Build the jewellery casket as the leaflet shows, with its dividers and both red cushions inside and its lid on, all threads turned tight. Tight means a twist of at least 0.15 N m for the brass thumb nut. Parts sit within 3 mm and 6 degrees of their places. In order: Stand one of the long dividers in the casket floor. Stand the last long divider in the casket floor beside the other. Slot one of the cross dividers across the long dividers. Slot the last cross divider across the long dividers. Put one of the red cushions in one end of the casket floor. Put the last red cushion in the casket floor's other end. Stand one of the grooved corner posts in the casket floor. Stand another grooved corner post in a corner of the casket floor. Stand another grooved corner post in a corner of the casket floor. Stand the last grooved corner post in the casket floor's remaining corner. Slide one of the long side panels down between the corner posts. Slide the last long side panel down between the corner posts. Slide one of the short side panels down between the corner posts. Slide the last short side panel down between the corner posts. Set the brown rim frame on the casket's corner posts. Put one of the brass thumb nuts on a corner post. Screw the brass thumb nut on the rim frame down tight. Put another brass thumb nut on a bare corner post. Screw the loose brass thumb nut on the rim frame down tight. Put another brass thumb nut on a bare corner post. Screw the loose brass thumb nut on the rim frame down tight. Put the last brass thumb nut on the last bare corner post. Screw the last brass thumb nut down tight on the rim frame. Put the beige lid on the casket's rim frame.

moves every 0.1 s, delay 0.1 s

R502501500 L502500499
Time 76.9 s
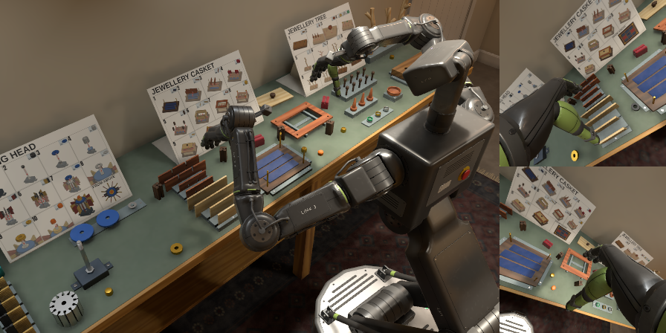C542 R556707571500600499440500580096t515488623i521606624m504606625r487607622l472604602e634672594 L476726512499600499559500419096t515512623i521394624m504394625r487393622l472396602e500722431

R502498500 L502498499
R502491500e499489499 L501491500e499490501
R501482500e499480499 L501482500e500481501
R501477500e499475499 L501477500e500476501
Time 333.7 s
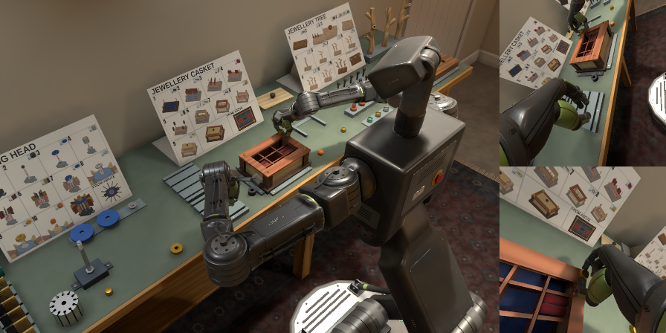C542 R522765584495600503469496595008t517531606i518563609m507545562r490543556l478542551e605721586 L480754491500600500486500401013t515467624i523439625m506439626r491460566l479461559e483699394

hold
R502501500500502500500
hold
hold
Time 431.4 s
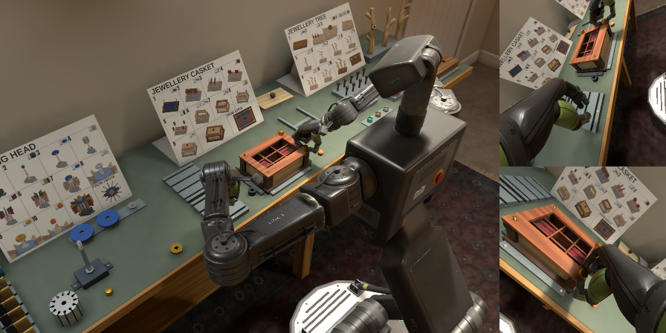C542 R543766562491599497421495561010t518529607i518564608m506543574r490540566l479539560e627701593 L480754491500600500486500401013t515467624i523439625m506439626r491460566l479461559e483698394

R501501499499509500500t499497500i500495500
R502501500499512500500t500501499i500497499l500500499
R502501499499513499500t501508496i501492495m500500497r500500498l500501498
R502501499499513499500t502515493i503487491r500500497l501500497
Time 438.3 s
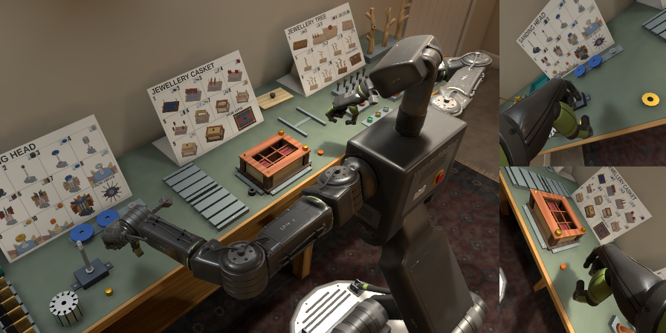C542 R578751581499600499401499517016t517525607i517569608m507543574r490540566l478539560e679696575 L408751439500600500581500441022t516479606i517428607m506457574r490460566l479461559e490695386

R519503511501486499500 L462507473500481500500
R514506507501490499500 L475525483499481501500
R508508504500494500500 L489541493499482501500
R504507502 L498546499499484501500
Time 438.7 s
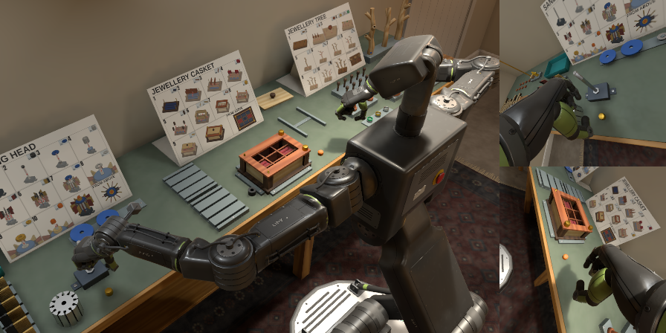C542 R585753585499600500400499498016t517525607i517569608m507543574r490540566l478539560e683697572 L394760430501600500595499470023t516480606i517427607m506456574r490460566l479461560e485698392

R502503501 L501541500500486501500
L501531501500490501500
L501521500500494500500
L501510501
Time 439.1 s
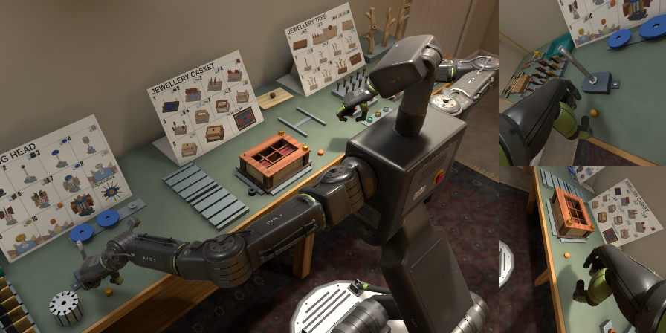C542 R585753585499600500400499497016t517525607i517569608m507543574r490540566l478539560e683697572 L394773429500600500599500484023t516480606i517427607m506456574r490460566l479461560e483701395

hold
hold
hold
L501501500
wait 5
R501502500
hold
hold
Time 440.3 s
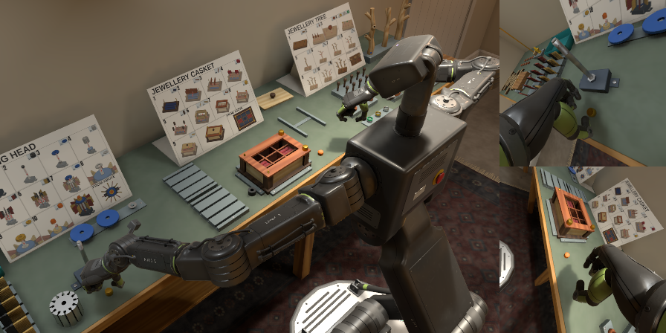C542 R585754585500600500400500497016t517525607i517569608m507543574r490540566l478539560e683697572 L394775430500600500599500485023t516480606i517427607m506456574r490460566l479461560e482701395

hold
L501504500500499501500
L501509499
L501514499
L501516499
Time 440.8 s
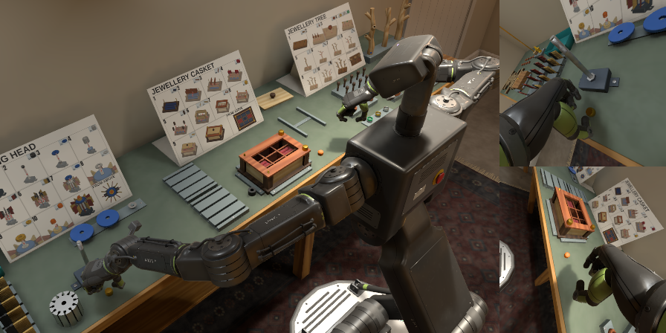C542 R585754585500600500400500497016t517525607i517569608m507543574r490540566l478539560e683697572 L394777429500600500599501486023t516480606i517427607m506456574r490460566l479461560e482702396

L501516500
L501515499
L500511500
L501508500
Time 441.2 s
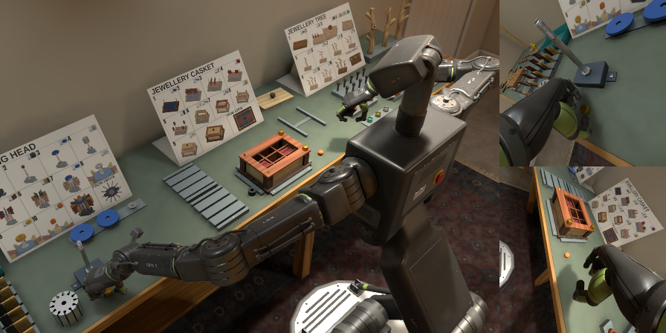C542 R585754585500600500400500497016t517525607i517569608m507543574r490540566l478539560e683697572 L394784429500600500599500486023t516480606i517427607m506456574r490460566l479461560e481704397

hold
L501502500
hold
hold
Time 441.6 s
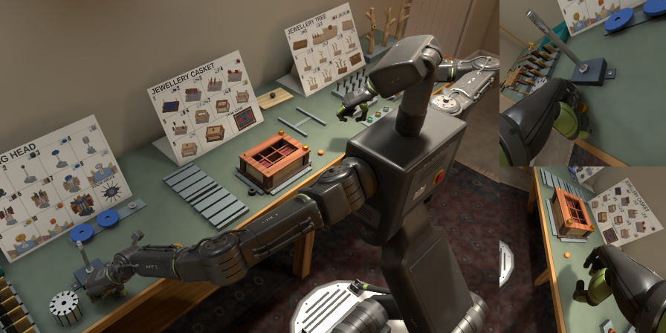C542 R585754585500600500400500497016t517525607i517569608m507543574r490540566l478539560e683697572 L394785429499600500599501486023t516480606i517427607m506456574r490460566l479461560e481705398

hold
Lt501488500i501511501
hold
Li501510500
Li500503500
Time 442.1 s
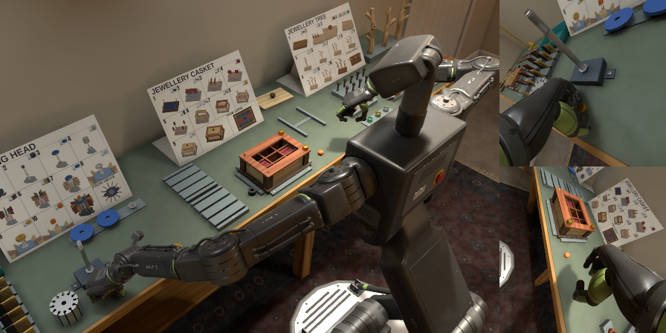C542 R585754585500600500400500497016t517525607i517569608m507543574r490540566l478539560e683697572 L394785429499600500599501486008t517470607i518436608m506456574r490460566l479461560e481705398

Lt500505499i501502498m500500499r500500499l500500499
Lt500502498i501505497m500500497r500500497l500500497
Lt500499497i501507496
Lt500497498m500500497r500500497l501499497
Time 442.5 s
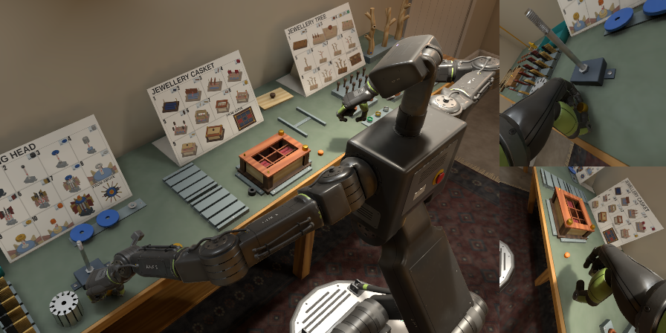C542 R585754585500600500400500497016t517525607i517569608m507543574r490540566l478539560e683697572 L394785429499600500599501486009t517472605i518439606m506456572r490460564l479461557e481705398

L500494500t501494498i501507498m500500497r500500497l501499498
L501484500m500500497l501499498
L501472500t500494498i501508498m500500497r500500497l500500498
L501461500m500500497l500500498
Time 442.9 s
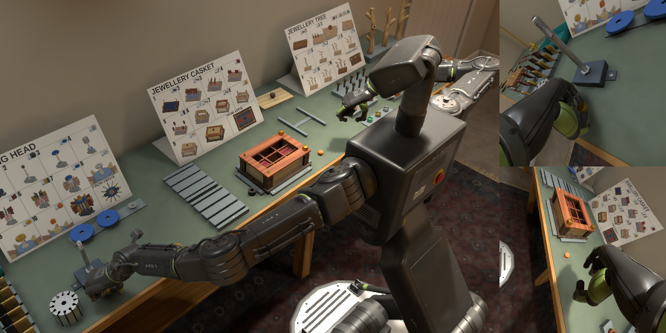C542 R585754585500600500400500497016t517525607i517569608m507543574r490540566l478539560e683697572 L394781429500600500599500486008t518470606i518439608m506456569r491460561l479460555e482702396

L500452500i502509496m500500497r500500497l500500498
L501448501
L506452505t500496497i501508496m500500497r499499498l500499498
L514460512t500497497
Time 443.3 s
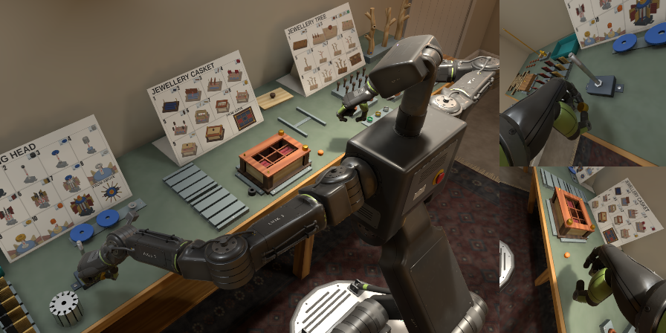C542 R585754585500600500400500497016t517525607i517569608m507543574r490540566l478539560e683697572 L394760429499600500599501486007t517470607i518439608m506456565r491460558l479460553e486697391

L524474521i501507497m500499498
L534489530t500498498r500499499l500499499
L540498536
R500501501 L541501537r500498499
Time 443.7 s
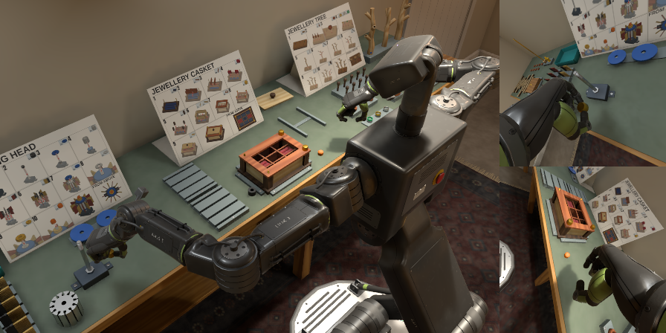C542 R585754585500600500400500497016t517525607i517569608m507543574r490540566l478539560e683697572 L406751439499600500599501486008t517470607i518439608m506455563r490459557l478458551e489695387

L541501537
L541501536
L541502536
L541502536
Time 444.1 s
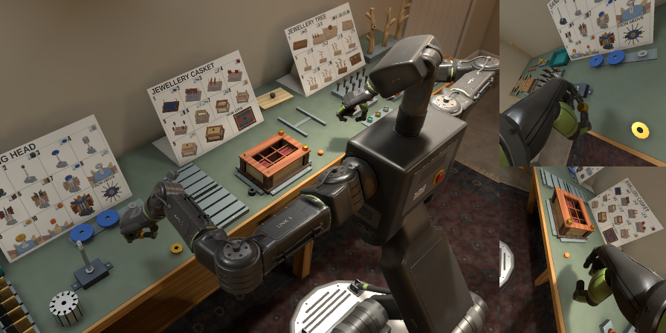C542 R585754585500600500400500497016t517525607i517569608m507543574r490540566l478539560e683697572 L423750455498600500599502487008t517470607i518439608m506455563r490457556l478458551e488695387

L542502536
L541501536
L541501536
Re501500500 L541501536499500499500e482508526
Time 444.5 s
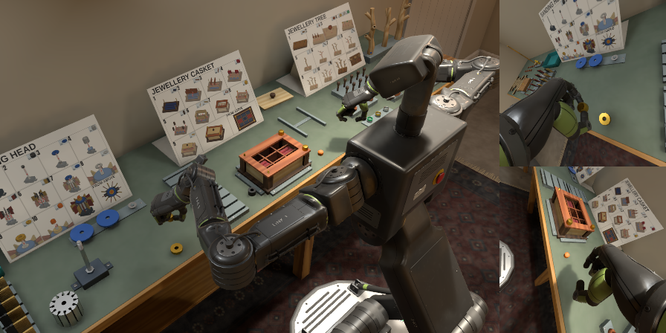C542 R585754585500600500400500497016t517525607i517569608m507543574r490540566l478539560e683697572 L441751471498600500599502487008t517470607i518439608m506455563r490457556l478458551e483699394

L540501536e480506531
L540500536
L541502535
L541501536
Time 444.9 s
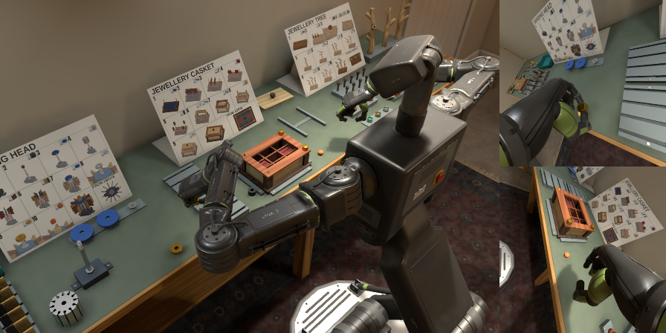C542 R585754585500600500400500497016t517525607i517569608m507543574r490540566l478539560e683697572 L458751487499600499599501487008t517470607i518439608m506455563r490457556l478458551e474703409

L541501536
L541502535
L541502535e491507556
L541501535e495498560
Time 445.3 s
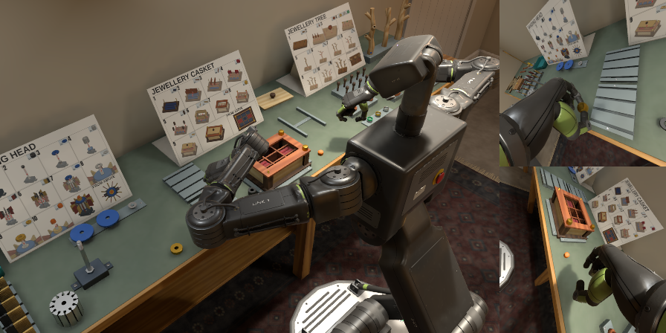C542 R585754585500600500400500497016t517525607i517569608m507543574r490540566l478539560e683697572 L475751503499600500599501487008t517470607i518439608m506455563r490457556l478458551e469708433

L541501535e499485563
L540501535e504479563
L540500534e510475562
L540500534e515471561
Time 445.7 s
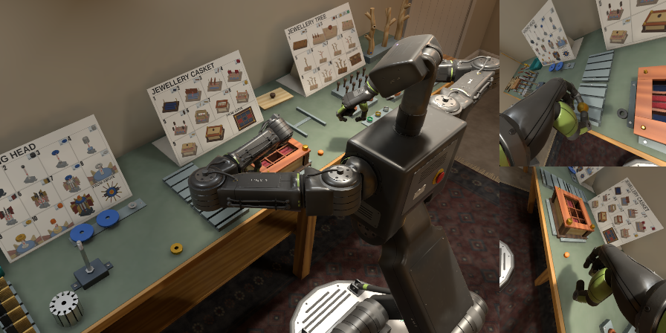C542 R585754585500600500400500497016t517525607i517569608m507543574r490540566l478539560e683697572 L493751519498600499599502487008t517470607i518439608m506455563r490457556l478458551e471701460

L537505530e519471553
L530512524e520478543
R500501498 L519517515e515486528
L508518506e508489514
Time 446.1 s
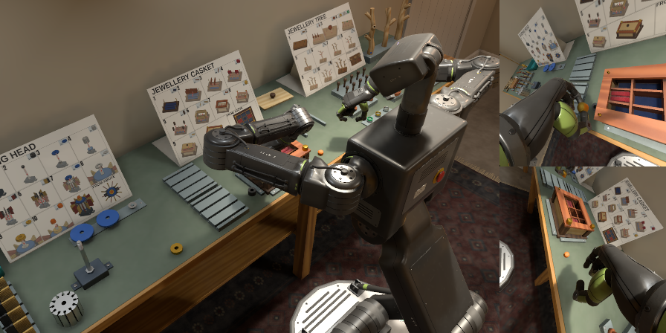C542 R586754586499600500400499497016t517525607i517569608m507543574r490540566l478539560e683697572 L507754531498600499599502487008t517470607i518439608m506455563r490457556l478458551e478692480

L501514500e504494505
L499506498e501496501
L500502498e500497500
R500500499501500500500
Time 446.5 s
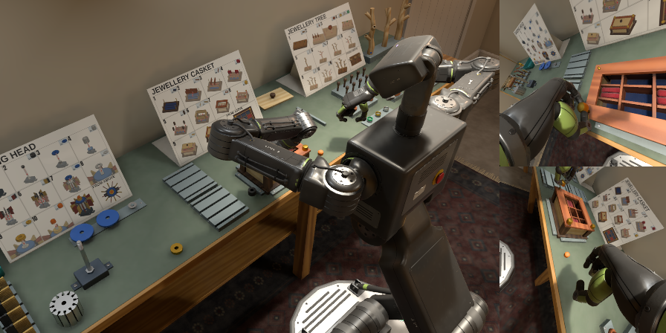C542 R585754585499600500400499497016t517525607i517569608m507543574r490540566l478539560e683697572 L508759532499600500599501487008t517470607i518439608m506455563r490457556l478458551e479690481

hold
hold
hold
hold
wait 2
